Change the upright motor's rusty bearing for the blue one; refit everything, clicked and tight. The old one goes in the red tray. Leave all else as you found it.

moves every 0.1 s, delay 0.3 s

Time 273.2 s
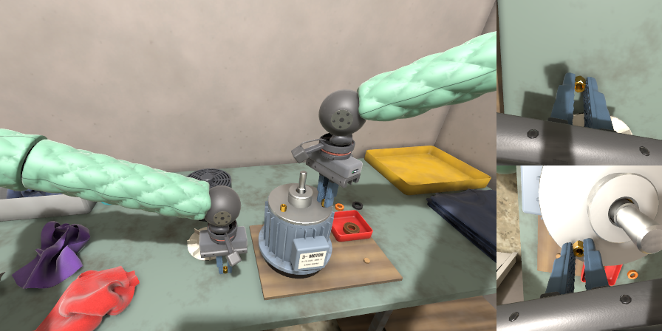C530 R543592362500600500465500594012e644480312 L483641353500600500401500486012e372535321

R500498498
hold
hold
hold
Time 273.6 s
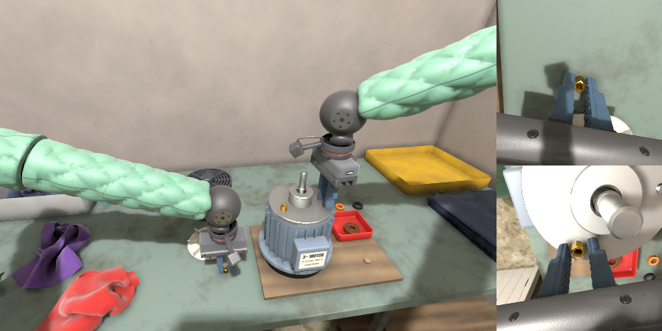C530 R544592362500600500475500597021e643478310 L483641352500600500401500486012e372534321

hold
hold
R499499499500478500500
R499499498500455500500
R500499499500444500500
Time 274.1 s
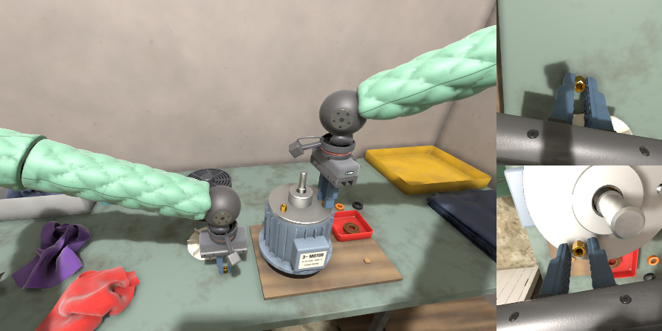C530 R543592362500600500475500597021e643478311 L483641352500600500401500486012e372534321

R500498499501444500500
R499498498501445500500
R499498498500444500500
R499498498500444499500
